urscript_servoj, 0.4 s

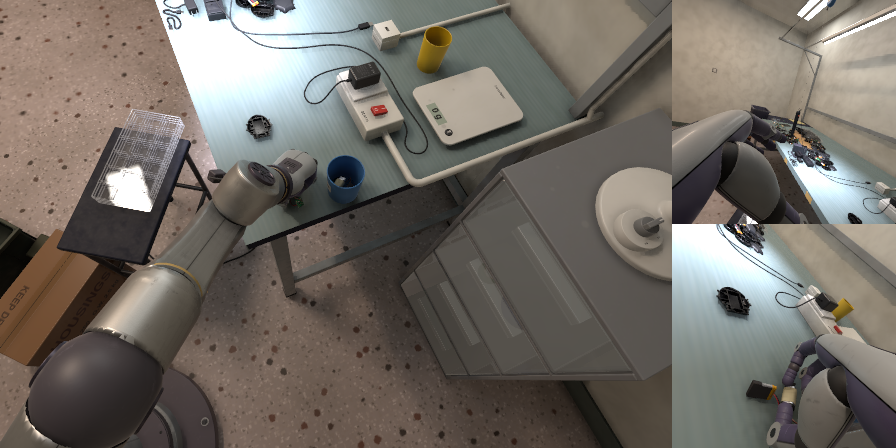R joints -3 67 69 -83 19 69, 769 -174 750, 5 -5 -100, 100 3 5, 2, tips 17 32 113, 25 69 114, 6 33 87, -11 29 77. L joints -47 14 142 69 -73 11, 427 120 1053, 80 -32 -52, -52 -79 -33, 106, tips 17 12 136, 28 -115 137, 5 -116 138, -18 -116 134. Camera 470 -388 1456, 36 13 -92, 48 -87 6
servoj([-0.0461, 1.1726, 1.2125, -1.4566, 0.3239, 1.2059]) # right
rq_move(250) # right
set_thumb([0.017, 0.032, 0.113]) # right
set_index([0.025, 0.069, 0.114]) # right
set_middle([0.006, 0.033, 0.087]) # right
set_ring([-0.011, 0.029, 0.077]) # right
servoj([-0.8237, 0.2373, 2.4723, 1.2009, -1.2670, 0.1991]) # left
rq_move(0) # left
set_thumb([0.017, 0.012, 0.136]) # left
set_index([0.028, -0.115, 0.137]) # left
set_middle([0.005, -0.116, 0.138]) # left
set_ring([-0.018, -0.116, 0.134]) # left

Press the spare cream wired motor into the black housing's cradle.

servoj([-0.0448, 1.1686, 1.2162, -1.4548, 0.3242, 1.2032]) # right
rq_move(254) # right
set_thumb([0.017, 0.034, 0.112]) # right
set_index([0.025, 0.066, 0.113]) # right
set_middle([0.005, 0.033, 0.087]) # right
set_ring([-0.011, 0.029, 0.078]) # right
